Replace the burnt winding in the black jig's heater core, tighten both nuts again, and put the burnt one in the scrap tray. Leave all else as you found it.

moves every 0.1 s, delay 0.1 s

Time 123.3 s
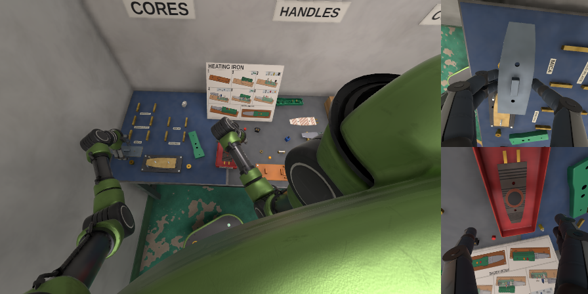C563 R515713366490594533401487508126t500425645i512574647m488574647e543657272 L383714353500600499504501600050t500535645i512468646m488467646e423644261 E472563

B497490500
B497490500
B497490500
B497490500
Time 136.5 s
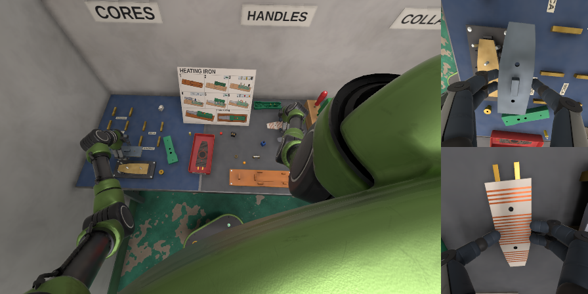C563 R591738405500600499505499400043t500470629i512531630m488530631e562644316 L383714353500600499504501600050t500535645i512468646m488467646e423644261 E472563

R499491499
R500482499
R500473499
R500466498
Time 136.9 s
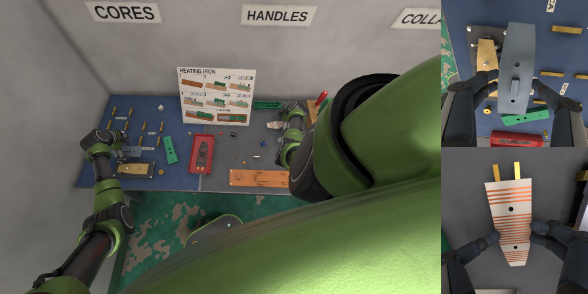C564 R590735405500600499505499400043t500470629i512531631m488530631e561645314 L383714352500600499504501600050t500535645i512468646m488467646e423644260 E472563

R500464498500501500500
R500463499
R500464499
R500467499
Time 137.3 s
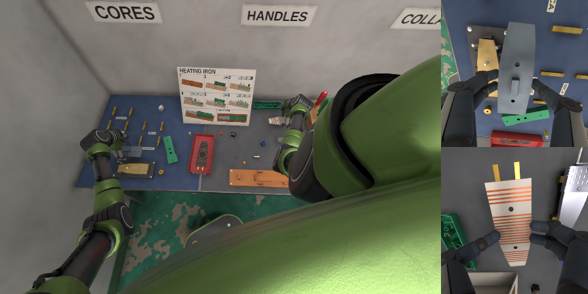C563 R591723405500600499504499400043t500470629i512531631m488530631e559647310 L383714352500600499504501600050t500535645i512468646m488467646e423644260 E472563

R500472499
R500480498
hold
hold
